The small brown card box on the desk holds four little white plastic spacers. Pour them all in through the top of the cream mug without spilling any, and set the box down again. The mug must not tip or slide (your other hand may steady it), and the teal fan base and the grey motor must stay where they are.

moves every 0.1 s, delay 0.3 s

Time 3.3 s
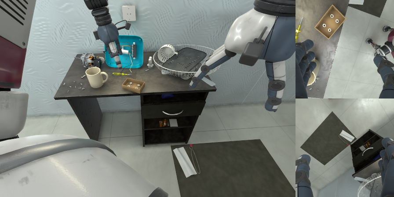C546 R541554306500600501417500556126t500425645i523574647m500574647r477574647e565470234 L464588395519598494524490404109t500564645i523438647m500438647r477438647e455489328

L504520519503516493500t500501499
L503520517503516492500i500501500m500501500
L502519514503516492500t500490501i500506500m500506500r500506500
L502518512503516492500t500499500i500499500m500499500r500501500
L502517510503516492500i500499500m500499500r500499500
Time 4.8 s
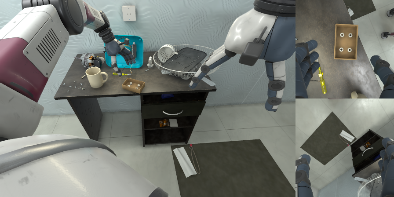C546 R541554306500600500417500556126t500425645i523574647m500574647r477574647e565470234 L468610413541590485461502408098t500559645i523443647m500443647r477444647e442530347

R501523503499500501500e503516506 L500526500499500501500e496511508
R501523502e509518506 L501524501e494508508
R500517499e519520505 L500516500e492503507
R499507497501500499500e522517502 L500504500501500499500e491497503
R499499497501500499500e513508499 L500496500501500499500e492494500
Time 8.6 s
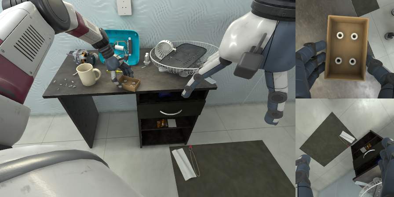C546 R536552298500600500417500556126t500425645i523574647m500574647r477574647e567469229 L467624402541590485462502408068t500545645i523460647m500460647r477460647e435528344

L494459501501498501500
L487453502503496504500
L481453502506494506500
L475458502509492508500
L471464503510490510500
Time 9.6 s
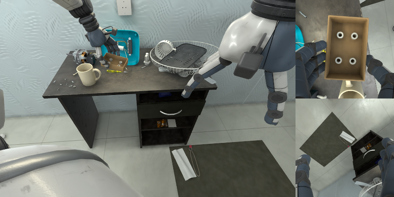C546 R536552298500600500417500556126t500425645i523574647m500574647r477574647e567469229 L451591404527596507477514404068t500545645i523460647m500460647r477460647e429497331

L453491506510490511500
L450494507510491510500
L450497506509492509500
L451499506507493508500
L454501506505494507500
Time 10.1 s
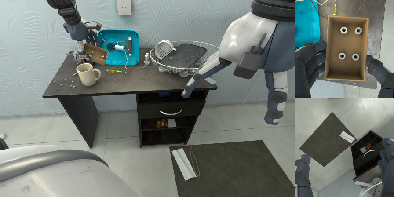C546 R536552298500600500417500556126t500425645i523574647m500574647r477574647e567469229 L426583408503595531493531405068t500545645i523460647m500460647r477460647e429485322

L463501505504495505500
L474502503503497503500
L487500502
L495500501
hold
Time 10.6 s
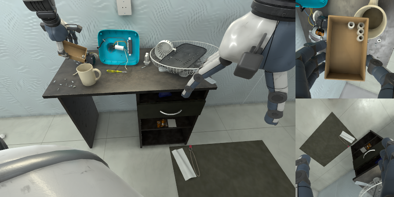C547 R536552298500600500417500556126t500425645i523574647m500574647r477574647e567469229 L403582411489591540499541409068t500545645i523460647m500460647r477460647e426487322

hold
L502499499502501503500
L504498499504502507500
L506497499507503511500
L507497499509504513500
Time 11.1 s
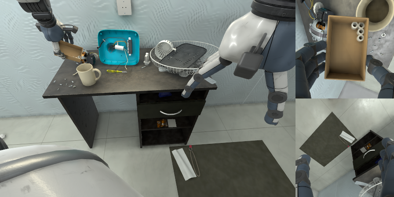C547 R536552298500600500417500556126t500425645i523574647m500574647r477574647e567469229 L400583411487590542499542409068t500545645i523460647m500460647r477460647e425487322

L507497498509505514500
L507498498510505515500
L508499497511505515500
L508500497511505514500
L508501496511505514500
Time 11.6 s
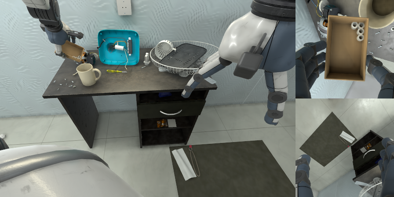C546 R536552298500600500417500556126t500425645i523574647m500574647r477574647e567469229 L402581411474580554484552416068t500545645i523460647m500460647r477460647e439484322

L508502496511504514500
L508503496511504514500
L508504495512505514500
L508506494512505514500
L509506494512504513500e536541506
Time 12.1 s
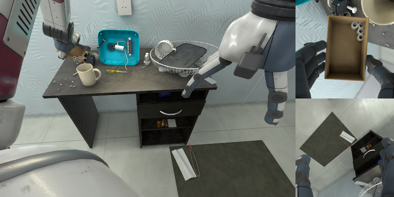C546 R536552298500600500417500556126t500425645i523574647m500574647r477574647e567469229 L406581409461558571462561430068t500545645i523460647m500460647r477460647e464490325

L509506494512504513500
L507505493512504512500
L506504493511504511500
L506503494511504510500
L506504494510503509500
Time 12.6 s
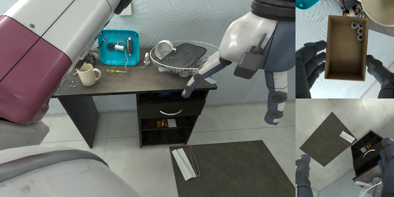C547 R536552298500600500417500556126t500425645i523574647m500574647r477574647e567469229 L411583407457530585441562448068t500545645i523460647m500460647r477460647e485510328

L505505494509503508500
L504505494508503507500
L504505494508503507500
L504505494509503507500
L504506494509503507500
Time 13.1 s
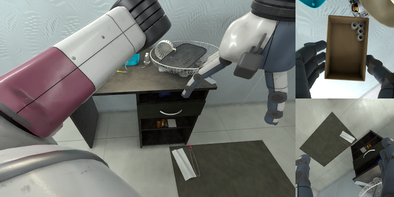C547 R536552298500600500417500556126t500425645i523574647m500574647r477574647e567469229 L414584403459506591428559464068t500545645i523460647m500460647r477460647e494529328

L504506495509503507500
L504506495509503507500
L503505494509503507500
L503505494509503507500
L502506495508502506500
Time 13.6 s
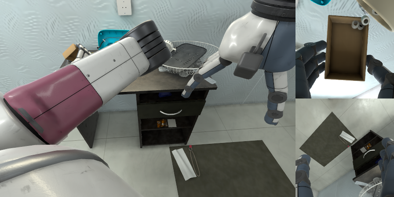C547 R536552298500600500417500556126t500425645i523574647m500574647r477574647e567469229 L416587400465486593419554478068t500545645i523460647m500460647r477460647e496544328

L502505496507502504500
L501503497504501503500
hold
hold
hold
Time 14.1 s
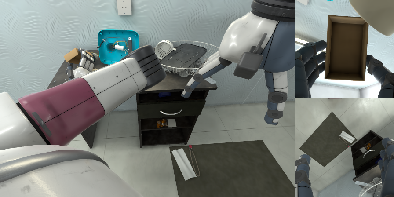C547 R536552298500600500417500556126t500425645i523574647m500574647r477574647e567469229 L418589397472469591412547489068t500545645i523460647m500460647r477460647e494557328

L501497500496500497500
L501494500493499494500
L502490500489498492500
L502489500486497490500
L504489501485497488500
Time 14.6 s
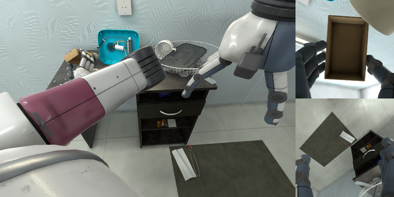C547 R536552298500600500417500556126t500425645i523574647m500574647r477574647e567469229 L418588397472471592413548488068t500545645i523460647m500460647r477460647e494557328

L506489501485496488500
L508489500485497488500
L509490500484497488500
L510492501484497488500
L513493502485497487500
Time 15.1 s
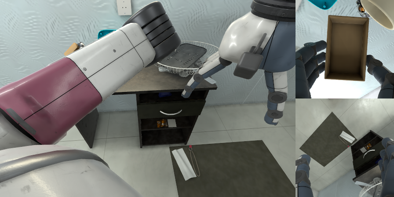C547 R536552298500600500417500556126t500425645i523574647m500574647r477574647e567469229 L420584397464502593425558470068t500545645i523460647m500460647r477460647e499534325

L515495502485497487500
L516496502485497487500
L517497503485497487500
L519499503485497486500
L520501503486497486500
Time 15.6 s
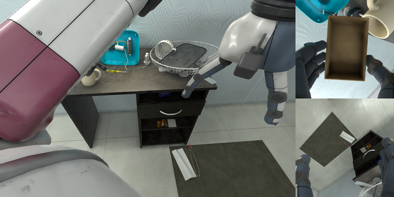C546 R536553298500600500417500556126t500425645i523574647m500574647r477574647e567469229 L427581398463536586441562449068t500545645i523460647m500460647r477460647e496506317

L520502503486497486500
L521504503486497486500
L522506503485498486500
L522509503485500486500
L522511503485501486500
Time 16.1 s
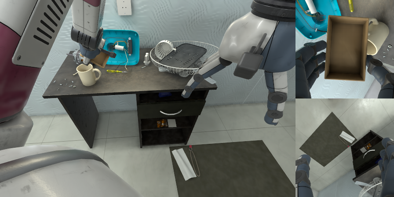C546 R536552298500600500417500556126t500425645i523574647m500574647r477574647e567469229 L437582399471565570460559429068t500545645i523460647m500460647r477460647e483486311

L522513503485501487500
L522515503486501487500
L521517503486502487500
L519520504485503487500
L517522503485504487500
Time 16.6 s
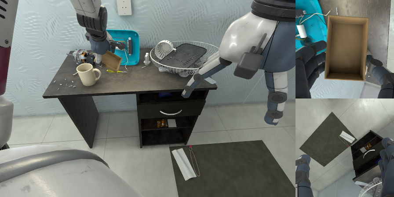C546 R536552298500600500417500556126t500425645i523574647m500574647r477574647e567469229 L450588400489587549473545415068t500545645i523460647m500460647r477460647e463480315

L516523503486505487500
L515524503486506487500
L513526503486507487500
L510527503486507488500
L508527503486508488500
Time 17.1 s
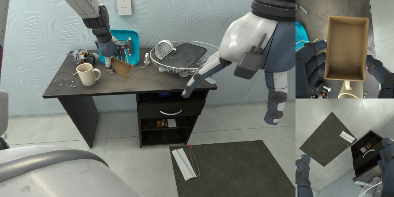C546 R536552298500600500417500556126t500425645i523574647m500574647r477574647e567469229 L461599401513596523475526407068t500545645i523460647m500460647r477460647e444489327

L507527502486508488500
L504528502487507489500
L502527501491505491500
L502524501495503494500
L502517500
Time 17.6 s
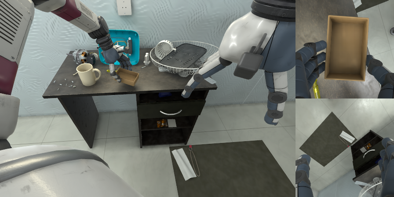C546 R536552298500600500417500556126t500425645i523574647m500574647r477574647e567469229 L466614402535593494466506406068t500545645i523460647m500460647r477460647e433513339

L501512500
L500507500500500500500
hold
hold
Lt500495500i500503500m500503500r500502500
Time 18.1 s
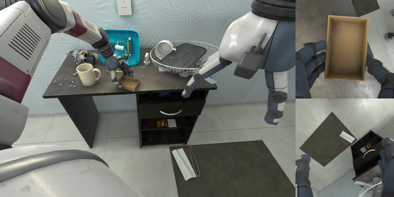C546 R536552298500600500417500556126t500425645i523574647m500574647r477574647e567469229 L467624402541590486462502407068t500545645i523460647m500460647r477460647e433528344

Lt500498500i500501500m500501500r500501500
Lt500501500i500499500m500499500r500499500
Lt500502500i500498500m500498500r500498500
Lt500503500i500496500m500496500r500496500
L501500500t500504500i500495500m500495500r500495500
hold
Lt500501500i500498500m500498500r500496500
Lr500499500
Li500498500m500498500r500498500
L500498500t500502500i500496500m500495500r500496500
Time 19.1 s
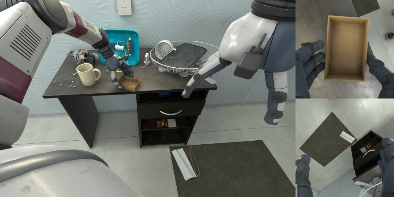C546 R536552298500600500417500556126t500425645i523574647m500574647r477574647e567469229 L467624402541590485462502407078t500550645i523454647m500455647r477455647e433529344

L500490500m500496500
L500478500t500503500i500496500m500496500r500496500
L500463500t500505500i500494500m500494500r500494500
L499453500t500503500i500497500m500497500r500496500
L500453500t500507500i500493500m500493500r500493500
L500462500
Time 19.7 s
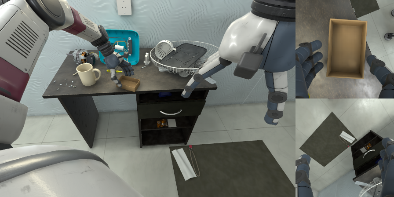C547 R536552298500600500417500556126t500425645i523574647m500574647r477574647e567469229 L467619402541590486462503407083t500551645i523451647m500451647r477451647e432525343

L500479500
hold
L500500500
hold
hold
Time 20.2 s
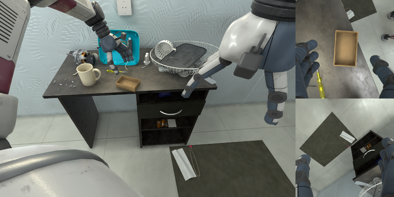C546 R536552298500600500417500556126t500425645i523574647m500574647r477574647e567469229 L467599402541590486462503407098t500558645i523443647m500443647r477443647e430513339

hold
hold
hold
hold
hold
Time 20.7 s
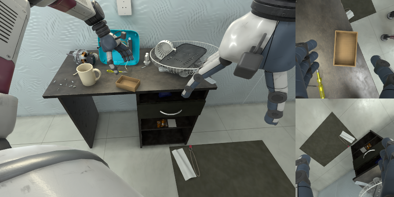C546 R536552298500600500417500556126t500425645i523574647m500574647r477574647e567469229 L467599402541590485462502407099t500559645i523442647m500442647r477443647e431513339

hold
hold
hold
hold
hold
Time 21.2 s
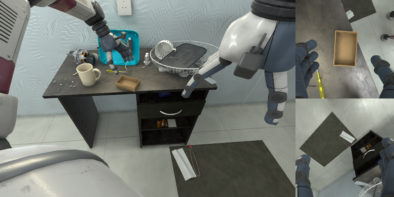C546 R536552298500600500417500556126t500425645i523574647m500574647r477574647e567469229 L467599402541590485462502407099t500559645i523442647m500442647r477443647e430513339

done
